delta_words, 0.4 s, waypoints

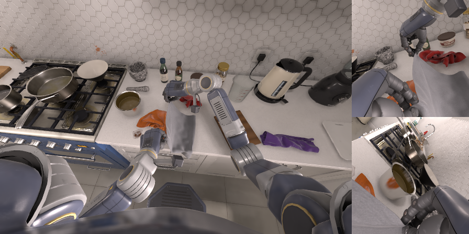R -29 511 430, -21 93 29, -96 -26 14, 0, tips 16 45 122, 24 54 125, 6 52 124, -10 43 56, -22 42 51. L -50 511 213, 25 92 30, 19 26 -95, 0, tips 16 -46 122, 24 -54 125, 6 -51 123, -10 -43 56, -22 -42 50. Base. Head 6 57. Camera 1095, 0 84 54, 100 0 0

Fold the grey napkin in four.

R right 1 up 1t502514493i497492497m500493497r500500500l501499500 L right 1 up 1t501485493i498509496m499505497r500500500l500500500
